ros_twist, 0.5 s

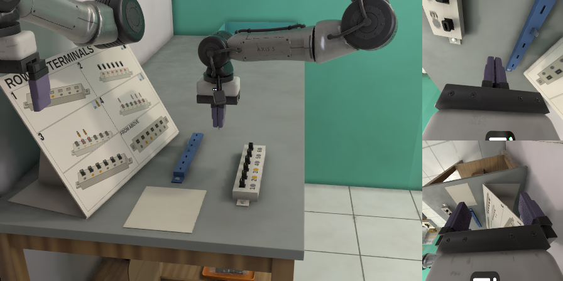R 507 -246 265, 0 0 -100, 0 -100 0, 94. L 102 19 74, 0 0 -100, 0 -100 0, 1. Camera 1155 193 519, -89 -16 -42, -17 99 -2

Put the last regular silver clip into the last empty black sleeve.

right_twist: {linear: {x: 0.000, y: 0.000, z: 0.000}, angular: {x: 0.00, y: 0.00, z: 0.00}}
right_gripper: {position: 0.094}
left_twist: {linear: {x: 0.073, y: 0.140, z: -0.007}, angular: {x: 0.00, y: 0.00, z: 0.00}}
left_gripper: {position: 0.000}
